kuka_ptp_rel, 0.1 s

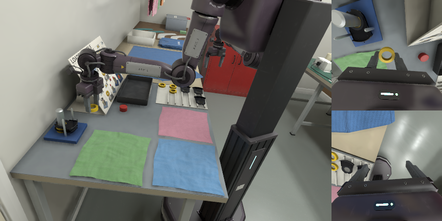R joints 14 -9 17 87 -57 -105 41, 494 -213 148, 0 0 -100, 0 -100 0, 110. L joints 2 5 63 89 15 -95 -34, 237 599 106, 0 -1 -100, 69 -72 1, 44. Torso joints 900. Base. Camera -538 678 606, 73 -41 -55, -42 -90 12

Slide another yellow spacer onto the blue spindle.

L: PTP_REL {A1 0.54, A2 2.91, A3 1.33, A4 -2.52, A5 0.61, A6 -0.37, A7 1.04}
L: GRIP(34.1)
